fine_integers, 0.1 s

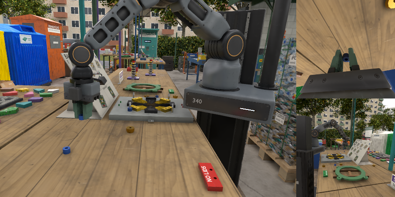R 484 -324 85, 0 -1 -100, -31 95 -1, 19. Base. Camera 884 152 302, -83 -49 -26, -52 86 3
48440,-32422,8509,-4895,31023,-178,1859,0,0,0

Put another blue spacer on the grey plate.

42647,-33853,9902,-6371,30721,-46,975,3,0,-3
